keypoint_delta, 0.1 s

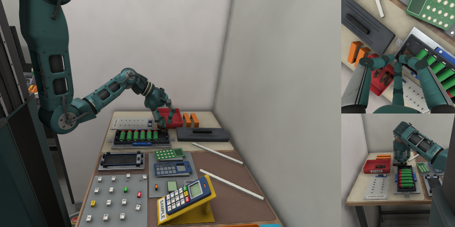R -3 427 731, 34 94 5, -93 35 -13, 10, tips 0 -18 152, 10 6 155, -9 5 155. Base. Camera 496, 3 46 89, 100 -5 0

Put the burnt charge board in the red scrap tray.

R511499540490504508509497507t500500500i492495495m510494494
